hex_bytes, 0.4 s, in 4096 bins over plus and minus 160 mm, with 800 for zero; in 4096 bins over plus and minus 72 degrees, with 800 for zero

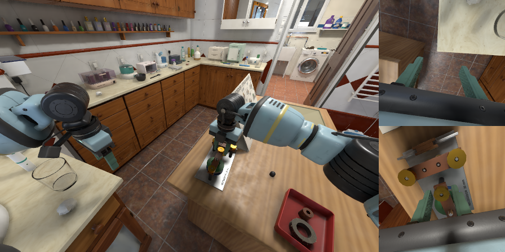R 135 405 369, 0 100 0, 80 0 -60, 36. L -268 335 258, 1 100 1, -87 0 50, 69. Base. Head 9 37. Camera 486, 0 60 80, 100 0 0

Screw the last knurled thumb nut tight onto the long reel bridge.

8098037FC803803492CFB8008008008008008005EE800800800800800
